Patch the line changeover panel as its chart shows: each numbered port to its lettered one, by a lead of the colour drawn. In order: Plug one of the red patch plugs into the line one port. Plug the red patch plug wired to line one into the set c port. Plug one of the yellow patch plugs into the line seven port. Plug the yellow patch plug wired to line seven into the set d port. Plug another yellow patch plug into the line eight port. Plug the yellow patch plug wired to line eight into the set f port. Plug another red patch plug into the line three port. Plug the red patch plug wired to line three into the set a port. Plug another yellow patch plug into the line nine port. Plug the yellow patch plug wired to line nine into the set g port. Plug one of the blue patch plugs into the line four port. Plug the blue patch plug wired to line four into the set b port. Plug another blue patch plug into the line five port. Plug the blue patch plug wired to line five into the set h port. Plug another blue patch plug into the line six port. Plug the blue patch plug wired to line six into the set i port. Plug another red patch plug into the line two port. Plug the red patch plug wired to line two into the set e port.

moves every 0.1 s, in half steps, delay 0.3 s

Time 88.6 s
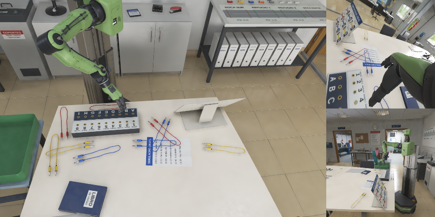C551 R458767473500600500585500447096t515488623i521606624m504606625r487607622e391663464

B500500559
B500500553
B500500547
B500500541
R499500499 B500500535
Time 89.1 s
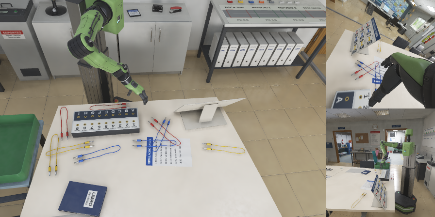C551 R486767486500600500595500469096t515488623i521606624m504606625r487607622e424663461

B500500529
B500500522
B500500514
R497500500 B500500507
hold
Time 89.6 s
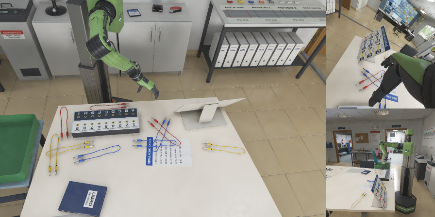C551 R500768496500600500599500483096t515488623i521606624m504606625r487607622e443663464

hold
hold
hold
R504494493502512496500
R508488482503526489500
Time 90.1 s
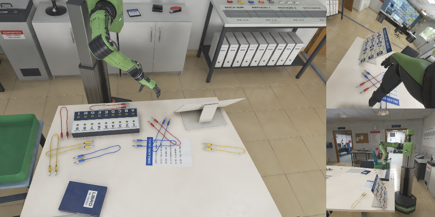C551 R501768498500600500599500485096t515488623i521606624m504606625r487607622e446663464

R509480469506540483500
R510474461508550479500
R510468458509556475500
R508464456511558471500
R507464458509554472500
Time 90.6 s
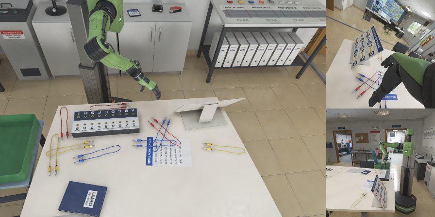C551 R503764493510599502592492462096t515488623i521606624m504606625r487607622e441666463

R503468465509546475500
R504476475506534480500
R502482482505524487500
R502490490502512493500
hold
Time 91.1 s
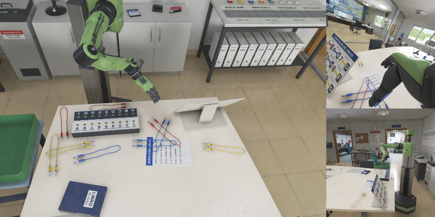C551 R506756482535594501559478422096t515488623i521606624m504606625r487607622e428675462

hold
R497500500500500500500
R500500500
hold
Ri499500500m500493500r500499500
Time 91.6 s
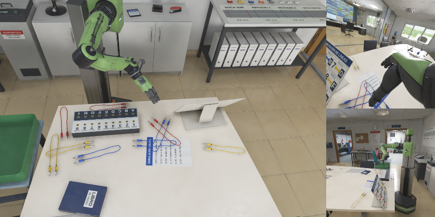C551 R506754480539592499552477418096t515488623i521606624m504606625r487607622e426676462

Ri497500500m500467494r500480501
Ri495500500m501445473r501448487
Ri495500500m502449457r502438457
Rm502473461r502459447
Rm501492478r502486461
